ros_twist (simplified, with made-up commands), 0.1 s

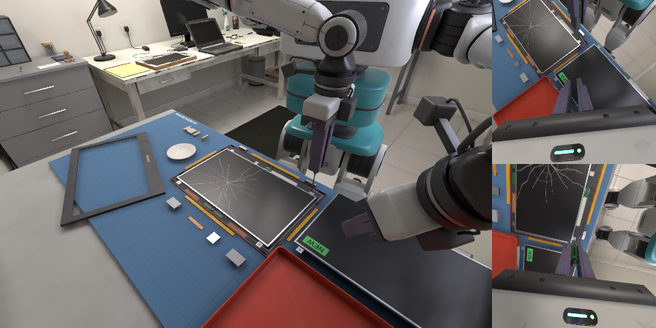R 358 74 106, 0 0 -100, -100 6 0, 13. L 499 194 120, -31 -39 -87, -78 63 0, 14. Base. Camera 801 195 443, -65 -46 -61, -56 83 -2

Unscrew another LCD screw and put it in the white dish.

right_twist: {linear: {x: 0.000, y: 0.000, z: 0.000}, angular: {x: 0.00, y: 0.01, z: -2.00}}
right_gripper: {position: 0.000}
left_twist: {linear: {x: 0.000, y: 0.000, z: 0.000}, angular: {x: 0.00, y: 0.00, z: 0.00}}
left_gripper: {position: 0.014}
cmd_vel: {linear: {x: 0.000, y: 0.000}, angular: {z: 0.00}}
